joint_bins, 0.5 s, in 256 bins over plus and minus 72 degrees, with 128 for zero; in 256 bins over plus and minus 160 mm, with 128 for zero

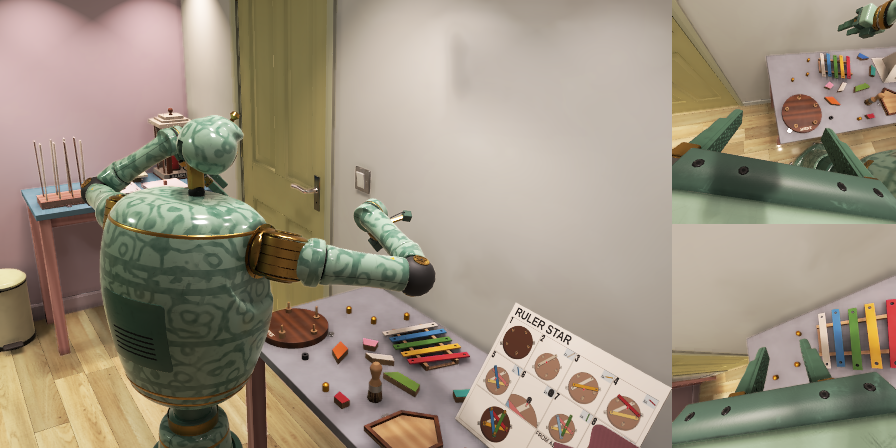R joints 74 51 -64 110 72 -96 -61, 593 -273 276, 67 -8 -74, -46 -82 -33, 44. L joints 79 66 -35 134 127 -102 -130, 403 208 435, 48 -46 -75, -73 -68 -6, 110. Torso joints 347. Base. Camera -950 -943 970, 82 46 -34, 50 -87 2

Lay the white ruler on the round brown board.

122 111 117 91 133 121 122 102 128 128 128 128 128 128 128 255 128 128 128 128
